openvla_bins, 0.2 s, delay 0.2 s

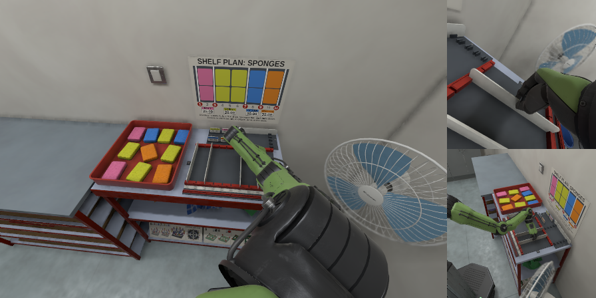R 171 67 874, 13 72 69, 99 -5 -13, 0, tips 15 40 124, 24 54 125, 7 53 125, -10 43 56. Base. Head -49 46. Camera 716, 0 -70 -72

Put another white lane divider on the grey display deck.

128 128 128 128 128 128 9 128 125 129 128 130 128 128 131 129 128 128 128 128 128 128 128 128
